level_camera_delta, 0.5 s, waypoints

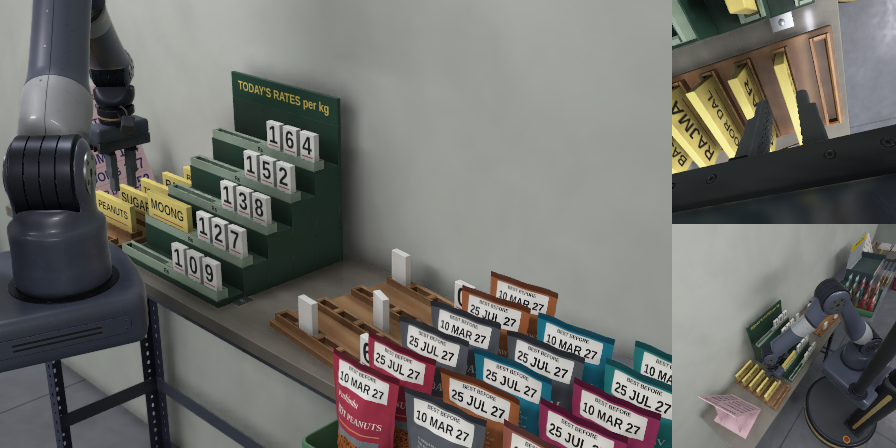R -427 644 1871, 0 100 0, -73 0 -68, 27. Base. Camera 762, -1 37 93, 100 2 0

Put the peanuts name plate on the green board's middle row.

R467516529502499500500 B500500500
